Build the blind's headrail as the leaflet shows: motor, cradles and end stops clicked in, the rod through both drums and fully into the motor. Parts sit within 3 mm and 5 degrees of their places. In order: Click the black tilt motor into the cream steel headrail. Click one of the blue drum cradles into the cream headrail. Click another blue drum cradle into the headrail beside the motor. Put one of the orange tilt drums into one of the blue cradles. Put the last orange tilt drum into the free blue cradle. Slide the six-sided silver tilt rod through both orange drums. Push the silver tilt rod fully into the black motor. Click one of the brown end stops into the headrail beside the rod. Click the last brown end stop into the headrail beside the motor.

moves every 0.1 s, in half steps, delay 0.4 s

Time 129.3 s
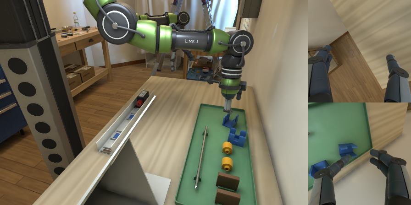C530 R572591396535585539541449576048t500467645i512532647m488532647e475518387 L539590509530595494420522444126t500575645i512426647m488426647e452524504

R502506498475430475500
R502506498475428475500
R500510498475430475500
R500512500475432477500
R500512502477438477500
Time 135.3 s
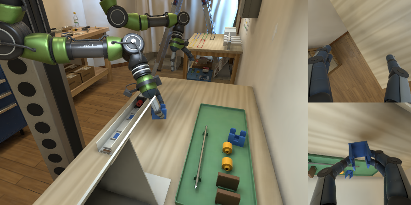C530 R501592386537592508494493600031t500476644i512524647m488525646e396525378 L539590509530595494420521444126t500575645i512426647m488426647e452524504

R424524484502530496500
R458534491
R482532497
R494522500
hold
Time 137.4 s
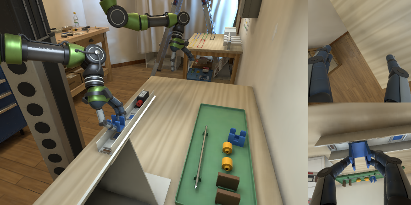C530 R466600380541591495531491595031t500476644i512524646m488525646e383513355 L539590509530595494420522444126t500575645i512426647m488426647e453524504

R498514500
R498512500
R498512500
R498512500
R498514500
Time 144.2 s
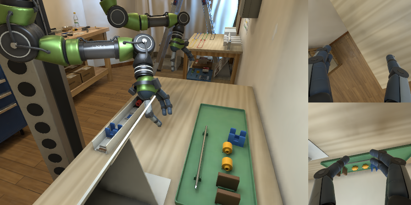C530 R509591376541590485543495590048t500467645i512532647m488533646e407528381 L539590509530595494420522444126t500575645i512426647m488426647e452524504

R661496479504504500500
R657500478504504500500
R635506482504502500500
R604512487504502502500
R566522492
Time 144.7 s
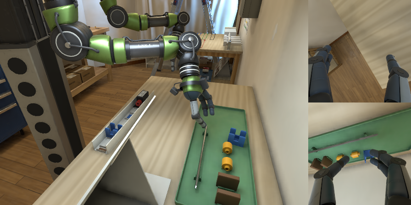C530 R544590373541590486546492588048t500467645i512532647m488533646e440530387 L539590509530595494420522444126t500575645i512426647m488426647e452524504

R532532497
R510530498
R500518500
hold
hold
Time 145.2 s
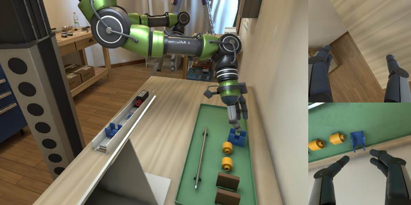C530 R569593370539591488548491587048t500467645i512532647m488533646e469521388 L539590509530595494420521444126t500575645i512426647m488426647e452524504

hold
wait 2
R500508500
R500520498
R502534498500498500500
R502542498
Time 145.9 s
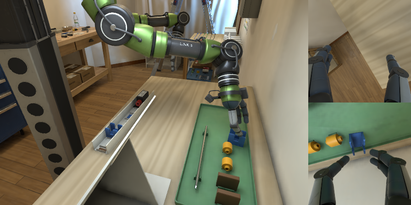C530 R569597370539591488548491587048t500467645i512532647m488533646e473520388 L539590509530595494420521444126t500575645i512426647m488426647e452524504

R500544500
R498538500
R498530500
R496522500
hold
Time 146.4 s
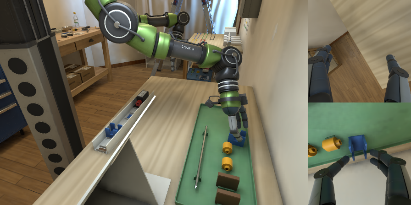C530 R570603369539591488547491588048t500467645i512532647m488533646e475518388 L539590509530595494420522444126t500575645i512426647m488426647e452524504

hold
R498500500
hold
hold
hold
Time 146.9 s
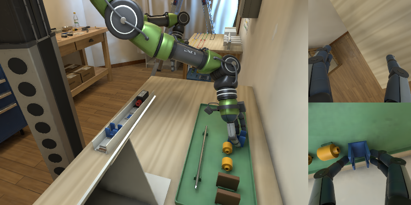C530 R570608370540591488547491588048t500467645i512532647m488533646e479516388 L539590509530595494420522444126t500575645i512426647m488426647e452524504

Rt500504500i500496500m500496500
Rt500512500i500488500m500488500
Rt500512500i500488500m500488500
Rt500512500i500488500m500488500
Rt500506498i500496499m500496499
Rt500519492i500486495m500486495
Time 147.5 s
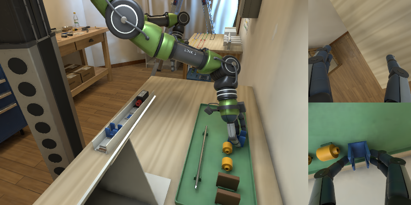C530 R570609370540591488547491588045t500469645i512530647m488531646e480515388 L539590509530595494420521444126t500575645i512426647m488426647e452524504

Rt500531485i500477490m500477490
Rt500533483i500474488m500474489
R498496500i500472488m500472489
R498484500
R496472500t500531485
R494460502498498500500
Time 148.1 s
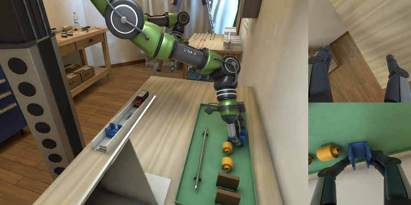C530 R570609370539591488547491588032t500476645i512524647m488525647e480515388 L539590509530595494420522444126t500575645i512426647m488426647e452524504

R490454506
R474450515496496498500
R449450527496494498500
R417458540
R393466549498496498500
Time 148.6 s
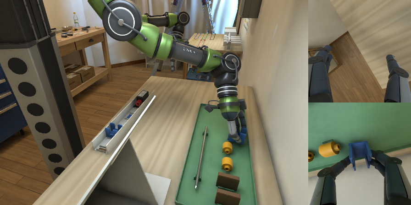C530 R570605370539591488547491588031t500477644i512525647m488525647e477517388 L539590509530595494420521444126t500575645i512426647m488426647e452524504

R372476558502498498500
R360482562502498498500
R354486564504498498500
R352488562504496498500
R352490562506496498500
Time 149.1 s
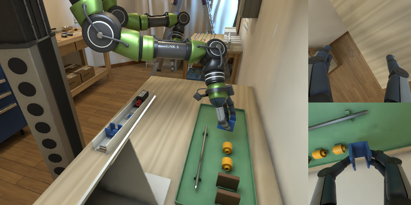C530 R559596376541590487544493590031t500477644i512525647m488525647e459525389 L539590509530595494420521444126t500575645i512426647m488426647e452524504

R352492562506496498500
R352494562508496498500
R350494560508494498500
R350494558508492498500
R350494558508492498500
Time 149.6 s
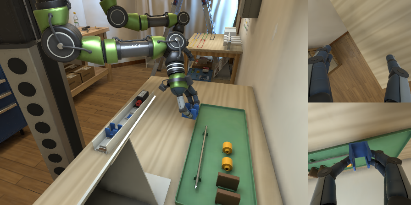C530 R529593389543590490542490590031t500477644i512525647m488525647e430531387 L539590509530595494420521444126t500575645i512426647m488426647e452524504

R354498558508492500500
R360502554506492502500
R383510545502496504500
R407516533498498506500
R441528522496500504500
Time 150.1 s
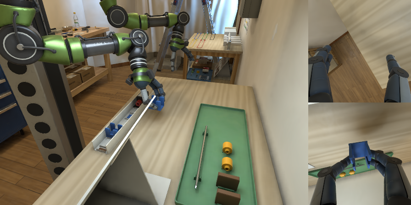C530 R498591402545589496538485591031t500477644i512525647m488525647e408528373 L539590509530595494420521444126t500575645i512426647m488426647e452524504

R470536511
R488530504
hold
Rt500530486m500471488
hold
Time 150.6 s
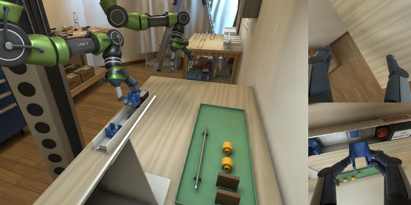C530 R476593410543590498535485592031t500477644i512525647m488525647e409524359 L539590509530595494420522444126t500575645i512426647m488426647e452524504

hold
R498502502500500502500
R496506502498500502500
R496508502496498502500
R496510502494498502500
R496512502494498502500
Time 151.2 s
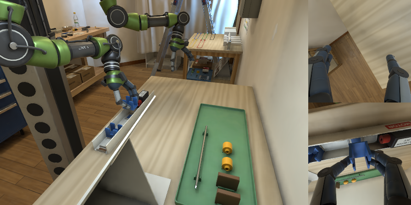C530 R474597411543590497536486592031t500477644i512525647m488525647e410525359 L539590509530595494420522444126t500575645i512426647m488426647e452524504

R496512500
R496514500
R498514500
R498514500
R498514500
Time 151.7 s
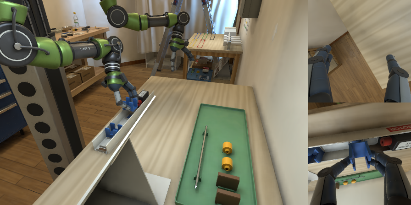C530 R474599411542591495535489593031t500477644i512525647m488525647e412525360 L539590509530595494420522444126t500575645i512426647m488426647e452524504

R496516500
R496518500
R496518500
R496520498
R496522498
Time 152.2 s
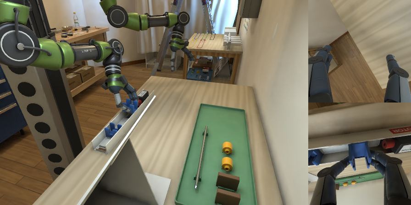C530 R474602411541591495535490593031t500476644i512524646m488525647e412526361 L539590509530595494420522444126t500575645i512426647m488426647e452524504

R494524498500498500500t500532485i500473492m500473490
R498498500500500500500
R496498500
hold
L498498500
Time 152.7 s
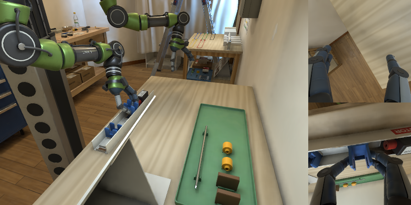C530 R474603411541591494535490593031t500476644i512524645m488525647e413526362 L539590509530595494420521444126t500575645i512426647m488426647e452524504

hold
hold
R496496500500498500500
R496488500
R496478500500498498500
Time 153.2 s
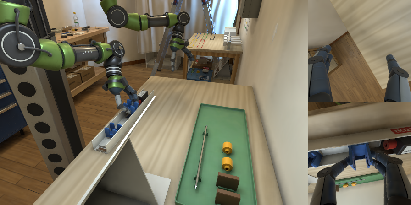C530 R474603411541591495535490593031t500477644i512525646m488526647e412526361 L539590509530595494420522444126t500575645i512426647m488426647e452524504

R498470498502500496500i500472489m500472489
R504466496504500496500
R514468492506500496500
R532476485
R549486479504500498500
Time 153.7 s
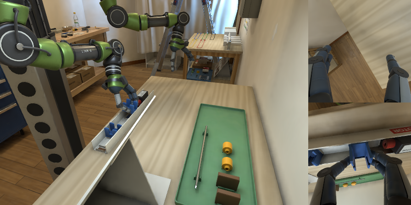C530 R474601411541591495535489593031t500477644i512525647m488526647e412526361 L539590509530595494420521444126t500575645i512426647m488426647e452524504

R559494476
R563498476502500498500
R563502474
R561506474498500498500
R549524477494500500500
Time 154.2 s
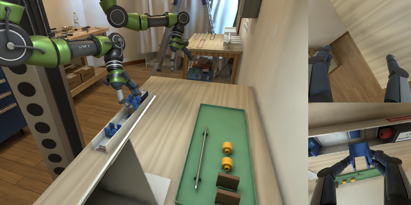C530 R479596409542591498534486593031t500477644i512525647m488526647e408525361 L539590509530595494420522444126t500575645i512426647m488426647e452524504

R534542485492500502500
R520552493492500502500
R508552496492502502500
R502544500
R498536500496500500500
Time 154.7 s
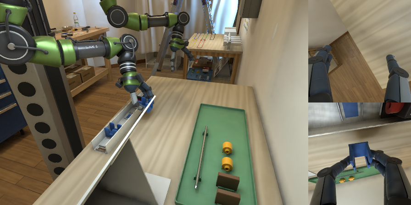C530 R492597404542591498534486593031t500477644i512525647m488526647e407527370 L539590509530595494420522444126t500575645i512426647m488426647e452524504

R498526500
R498518500498500500500
Ri500471488m500473490
R498504500
hold
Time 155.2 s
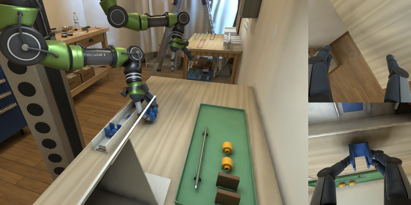C530 R494607403541591494535491593031t500477644i512525647m488526647e412528374 L539590509530595494420522444126t500575645i512426647m488426647e452524504

hold
hold
Rt500516494i500485495m500486496
Rt500501500i500499500m500499500
Rt500499500i500501500m500501500
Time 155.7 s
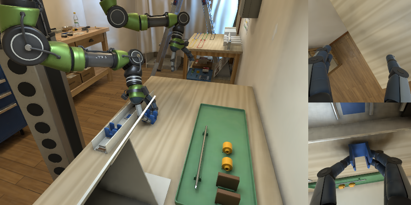C530 R494610403541591493535492593031t500477644i512525647m488526647e413529374 L539590509530595494420521444126t500575645i512426647m488426647e452524504

Rt500498500i500502500m500503500
Rt500497500i500503500m500503500
Rt500494501i500506500m500506500
Rt500493501m500504500
Rt500495501
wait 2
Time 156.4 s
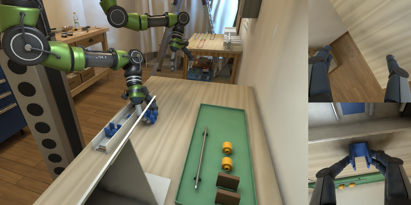C530 R494610403541591493535492593038t500473644i512528647m488529647e413529374 L539590509530595494420521444126t500575645i512426647m488426647e452524504

R496500500
R492500502
R490500504502502500500
hold
hold
hold
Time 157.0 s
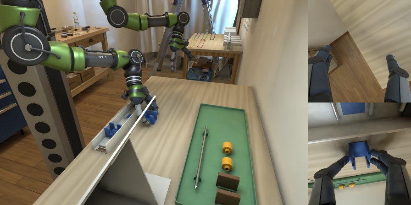C530 R494610403541591493535492593049t500467645i512533647m488532647e413529374 L539590509530595494420522444126t500575645i512426647m488426647e452524504

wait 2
R500498498500498500500t500508500i500491499m500491499
R504498498t500512500i500487499m500487499
R504498498498498500500t500512500i500488500m500487500
R502496498t500502500i500492500m500495500
R500486498t500512495i500492497m500491497
R498476498t500525489i500483493m500482493
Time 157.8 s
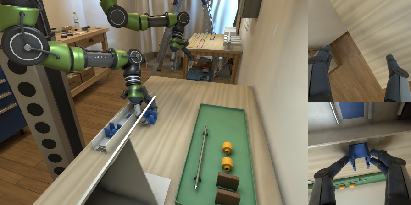C530 R493610404541591493536491593046t500468645i512531647m488531647e413528374 L539590509530595494420521444126t500575645i512426647m488426647e452524504

R496462500502500500500t500535483i500476490m500475490
R492454502t500532484
R480444507504498498500t500532485i500474490m500473489
R462440515506498496500
R427444526510496494500t500531486
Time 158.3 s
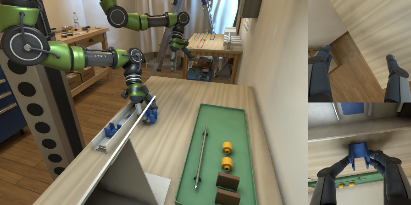C530 R494608404541591493535492593033t500475645i512524647m488525647e413528374 L539590509530595494420521444126t500575645i512426647m488426647e452524504

R403454535514498494500
R401472535510502498500
R417490530502506502500
R449510521496506504500
R474526511
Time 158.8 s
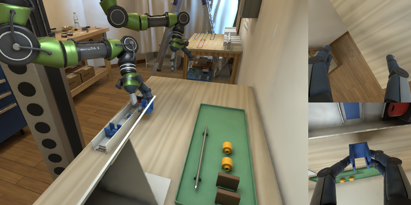C530 R488597406543590496534488593031t500476644i512524646m488525647e408526367 L539590509530595494420521444126t500575645i512426647m488426647e452524504

R490524504
hold
R498504500
hold
R498500500
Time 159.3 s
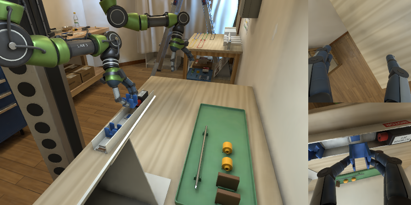C530 R474595411543590497536486592031t500476644i512524646m488525647e411525358 L539590509530595494420522444126t500575645i512426647m488426647e452524504

hold
hold
R498502500502498506500
R496506500506494516500
R496508500507492518500
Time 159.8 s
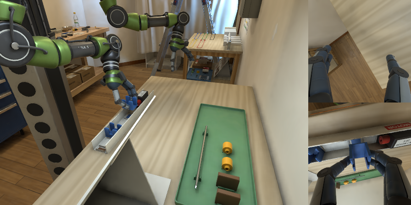C530 R473597412542591497536486592031t500476644i512524646m488525647e411525359 L539590509530595494420522444126t500575645i512426647m488426647e452524504

R496512500504494514500
R500512500
R504508498498500504500
R506504496
hold
R500502500496500498500
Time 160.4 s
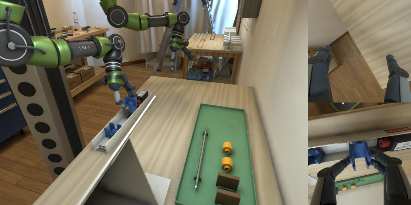C530 R473599412534594501534487593031t500476644i512524646m488525647e409525360 L539590509530595494420522444126t500575645i512426647m488426647e452524504

R496506502494500492500
R494512502490500488500
R494514502492500486500
R494514502494500488500
R496514502496500492500
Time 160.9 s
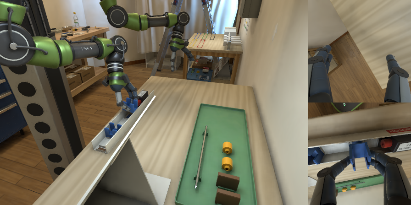C530 R474600411533594500534488593031t500476644i512524646m488525647e409525362 L539590509530595494420521444126t500575645i512426647m488426647e452524504

R496514500
R498514500
R498514500
R498514500t500530487i500473489m500472488
R498512500
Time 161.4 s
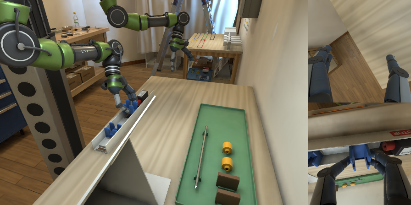C530 R473603412541591495533490594031t500476644i512524646m488525647e413526361 L539590509530595494420521444126t500575645i512426647m488426647e452524504

R498514500
R498514500
R498514500
R498512500
R498514498
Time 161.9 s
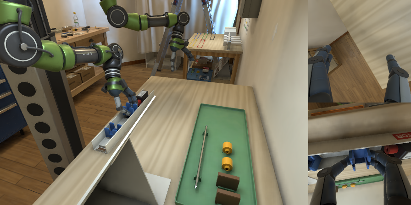C530 R473606412541591495533491594031t500476644i512524646m488524646e413526361 L539590509530595494420522444126t500575645i512426647m488426647e452524504

R498514500
R498514500
R498516500
R498520498
R498524498t500532485i500475491m500474491
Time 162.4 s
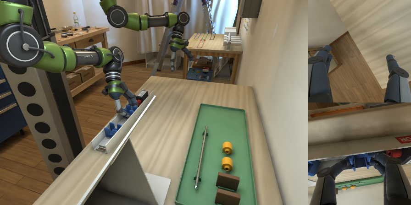C530 R473609412541591494533491594031t500476644i512524646m488524646e414526362 L539590509530595494420521444126t500575645i512426647m488426647e452524504

R498528498
R500500500
hold
R500500500
hold
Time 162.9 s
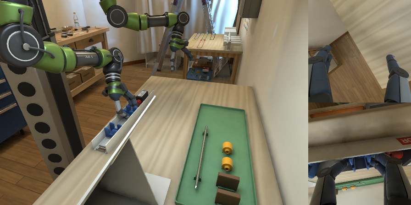C530 R473609412542591495533490594031t500476644i512524646m488524646e414526363 L539590509530595494420522444126t500575645i512426647m488426647e452524504

hold
hold
R498500500
hold
hold
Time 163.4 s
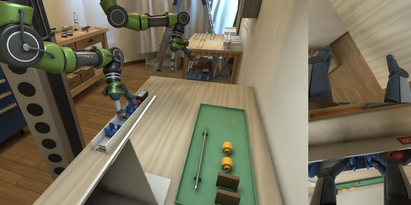C530 R473609412541591495533491594031t500476644i512524646m488524646e414527362 L539590509530595494420522444126t500575645i512426647m488426647e452524504

hold
hold
R498500500
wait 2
Rt500523491i500481494m500481494
Rt500507498i500494499m500494499
Rt500499500i500501500m500501500
Rt500498500i500502500m500502500
Rt500497500i500503500m500503500
Rt500496500i500504500m500505500
Rt500493501i500506500m500506500
Rt500495501
hold
Rm500501500
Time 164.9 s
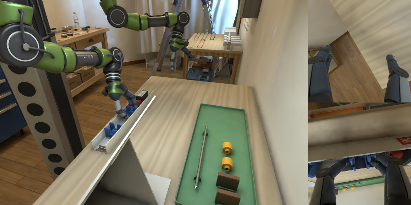C530 R473609412541591495533491594037t500473644i512527646m488527647e414526362 L539590509530595494420521444126t500575645i512426647m488426647e452524504

R498496500t500499500
R498486500
R500474498
R500462498
R504454496502500498500
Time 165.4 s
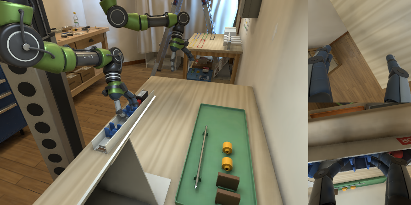C530 R473609412541591495533491594049t500467645i512533646m488533647e414526362 L539590509530595494420522444126t500575645i512426647m488426647e452524504

R514448486508498498500
R533444473512498498500
R555448454512500500500
R574454436506504500500
R590466423500506502500
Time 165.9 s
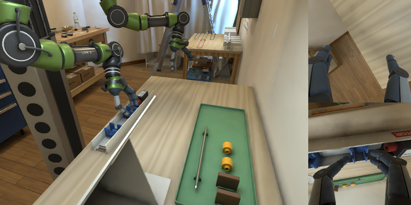C530 R474603411541591495533490594050t500466645i512533646m488533647e413526361 L539590509530595494420521444126t500575645i512426647m488426647e452524504

R603474411494506502500
R613482401490506502500
R619486393488506504500
R621488389490506504500
R621490387490504504500
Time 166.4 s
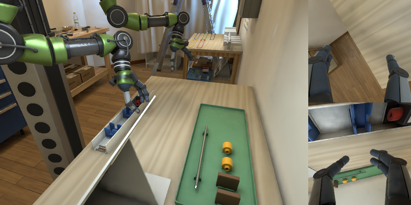C530 R487593400540592500535485593050t500466645i512533646m488533647e402525365 L539590509530595494420522444126t500575645i512426647m488426647e452524504

R621492387490502504500
R621492387492500506500
R621492387492498506500
R621494387494498506500
R619498387494496506500
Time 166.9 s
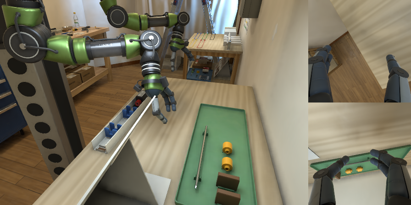C530 R512591379537593494538491592050t500466645i512533646m488533647e412529383 L539590509530595494420521444126t500575645i512426647m488426647e452524504

R615502389496494508500
R599510403496494508500
R578518424498494508500
R547530455
R525534479500496502500
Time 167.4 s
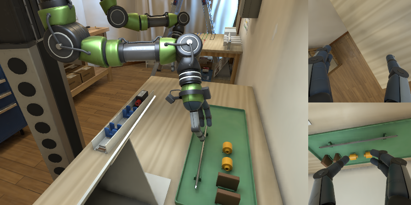C530 R538590355532594490536497593050t500466645i512533646m488533647e438530385 L539590509530595494420522444126t500575645i512426647m488426647e452524504

R506526494
hold
hold
hold
hold
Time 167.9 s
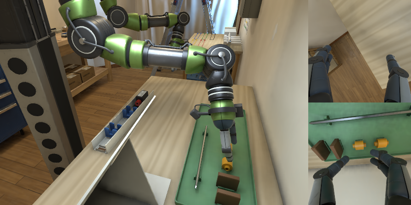C530 R551596343528596491533499594050t500466645i512533646m488533647e457526381 L539590509530595494420522444126t500575645i512426647m488426647e452524504

R500510500
R502522502498502502500
R504536502
R504546502
R502546500
R498544500
